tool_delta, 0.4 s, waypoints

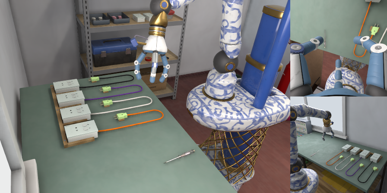R 44 434 804, -8 91 -41, -4 41 91, 80, tips 0 -48 146, 41 24 147, -41 24 147. Base. Camera 686, 3 54 84, 100 -5 0

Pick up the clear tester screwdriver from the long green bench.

R500499501500500500501t500500500i500500500m500500500 B503588522
